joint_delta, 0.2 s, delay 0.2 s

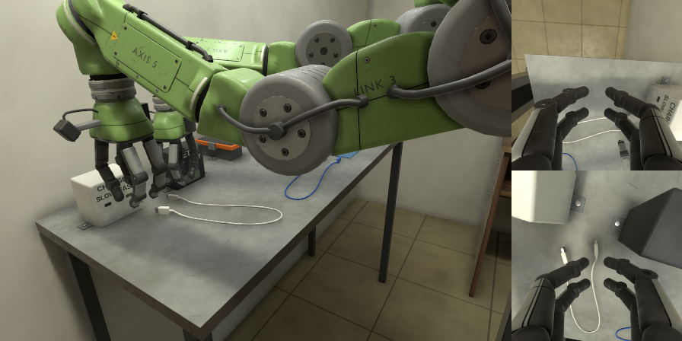R joints -27 22 52 23 139 120 -121, 563 53 63, 0 0 -100, 30 -95 0, 20, tips 18 -18 147, 18 18 146, -18 18 146, -18 -18 146. L joints 4 -22 80 60 72 -162 -111, 466 226 121, 0 0 -100, 100 1 0, 23, tips 18 20 146, 18 -20 146, -18 -20 147, -18 20 147. Torso joints 743. Base. Camera 26 495 343, 55 -74 -38, -82 -57 -5

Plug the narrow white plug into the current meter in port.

R501538435485520465514501t500500500i500500500m500500500r500500500 L500501499500500500500501t500500500i500500500m500500500r500500500 B500500500
